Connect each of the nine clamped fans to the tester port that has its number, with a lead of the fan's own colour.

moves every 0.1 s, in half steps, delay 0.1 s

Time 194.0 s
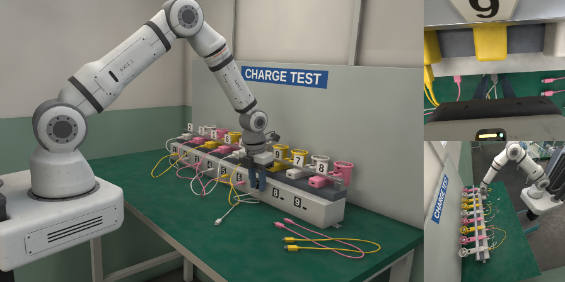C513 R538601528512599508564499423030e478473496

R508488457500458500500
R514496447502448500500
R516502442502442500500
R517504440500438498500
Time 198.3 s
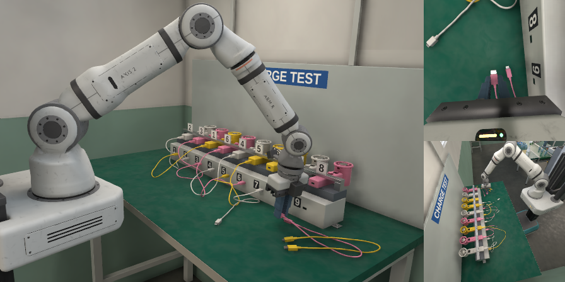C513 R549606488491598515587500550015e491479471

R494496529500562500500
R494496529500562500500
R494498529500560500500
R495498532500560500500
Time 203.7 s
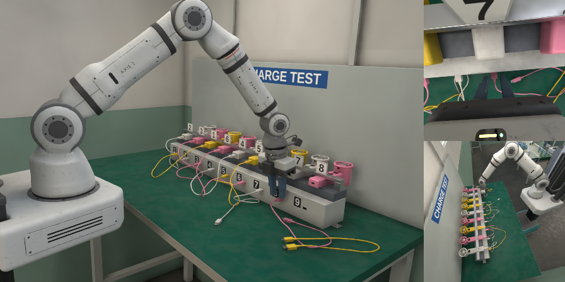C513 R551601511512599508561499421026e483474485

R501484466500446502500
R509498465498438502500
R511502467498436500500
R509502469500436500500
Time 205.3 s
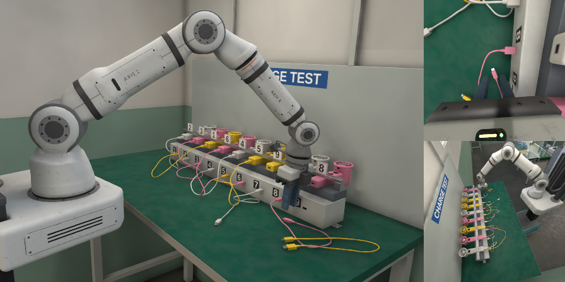C513 R556603495491599509569500572026e493483476

R500510500500478498500
hold
R500500500500498500500
R500500500
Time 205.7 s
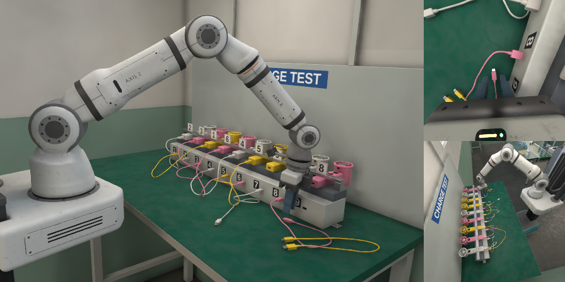C513 R556605495490599507556500583026e494485477

hold
R500502500
R500510500
R502520498
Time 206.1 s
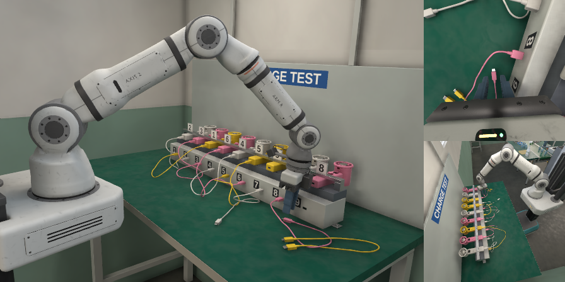C513 R557606495490599507556500583026e494485477

R504530499
R504532499
R502530500
R500522500
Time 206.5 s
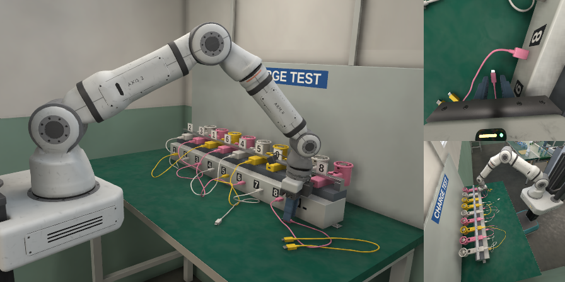C513 R557612494489599507556500583026e496489477

hold
hold
R500500500500498500474
hold
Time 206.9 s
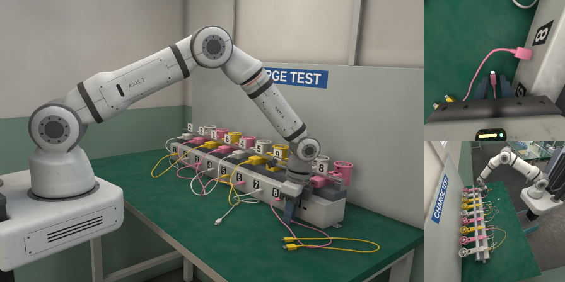C513 R557614494490599507556500583026e497491478

hold
hold
hold
hold
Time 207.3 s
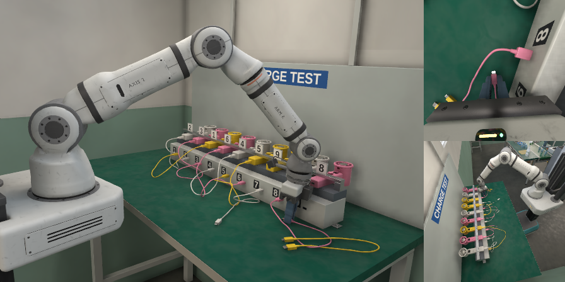C513 R557614494489599507555500583011e497491478

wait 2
R495492495500496500500
R489482492500492500500
R482466485500486500500
R473454480500482500500
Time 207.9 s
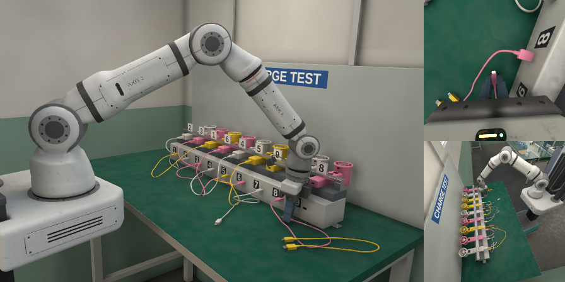C513 R556612493489599507552500586011e497489477

R459442474500484500500
R446442470498488500500
R432464464498492500500
R426496463
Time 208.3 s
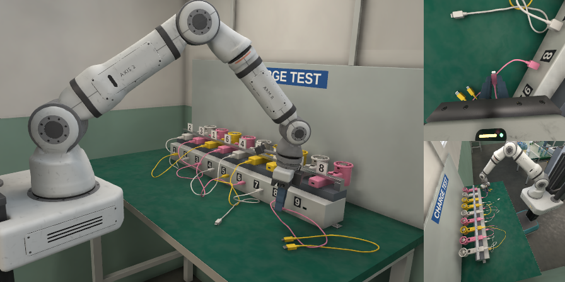C513 R547600488489599505542500591011e489478474

R445532474500496502500
R473552488500492502500
R492556497500488500500
R500542500500488500500
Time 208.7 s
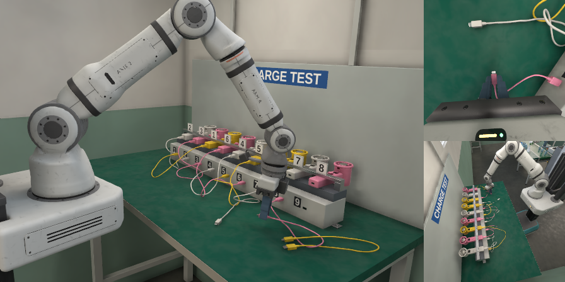C513 R537607484488599504538500592011e487474472

R500528500500488500500
R500520500500490500515
R500512500
R500504500
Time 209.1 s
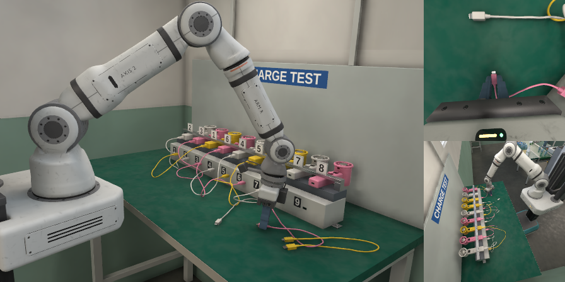C513 R537613483488599504531500595011e491479473

hold
hold
hold
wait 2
R500496500500508500504
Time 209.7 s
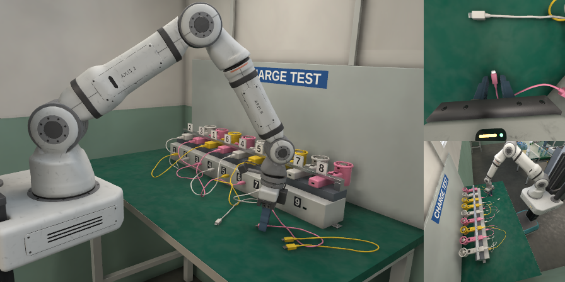C513 R537614483488599504531500595026e491479473

R500494500500518500500
R500490500500532500500
R500488498500544500500
R500484498500556500500
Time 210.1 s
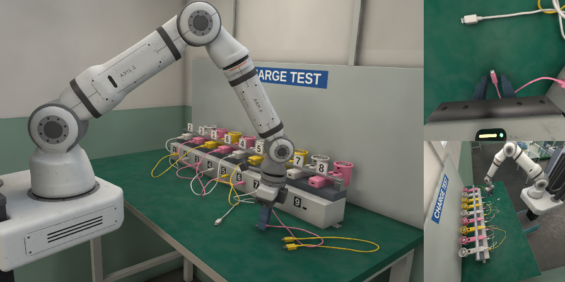C513 R537612484489599505546500589030e490478473

R500482500502562500500
R500482500502566500500
R500482500502566500500
R500482500500564500500
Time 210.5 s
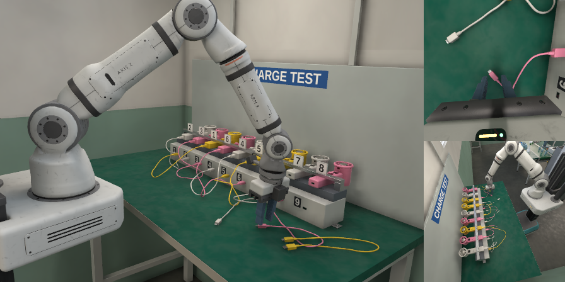C513 R537609483492599510580500559030e488475471

R498480500500564500500
R500480500502566500500
R500482500502566500500
R500484498502566500500
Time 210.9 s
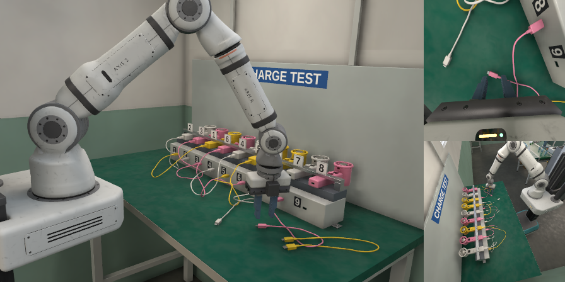C513 R537605483498599513599500516030e485471469

R503486496500564500500
R505492491500564500500
R508496487502566500500
R508498485502566500500
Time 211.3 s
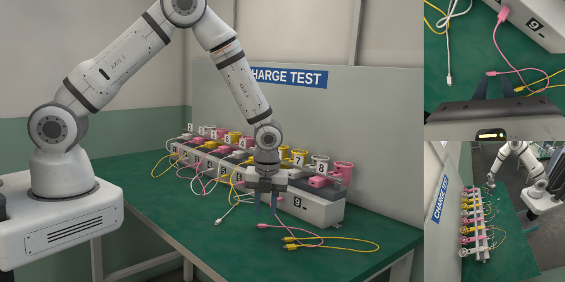C513 R537603483504599513597499476030e482468469

R507498483502566500500
R506500485500564500500
R508500485500564500500
R510498485502566500500
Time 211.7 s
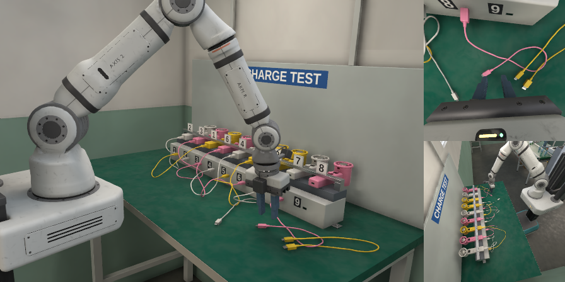C513 R539602479509599510575500434030e481467468

R508498483502566500500
R508498483500566500500
R508500485500566500500
R508500485500566500500
